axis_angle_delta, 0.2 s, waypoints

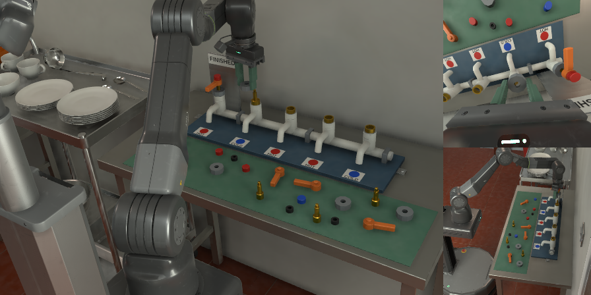R 716 194 164, -1 0 -100, 18 98 0, 39. Base. Camera -482 -611 894, 66 51 -55, 56 -82 -9

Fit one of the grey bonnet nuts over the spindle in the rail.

position: 1.4 -1.2 0.0; rotation: -0.02 -0.03 1.00 6.3; gripper: 3.1
base: 0.0 0.0 0.0
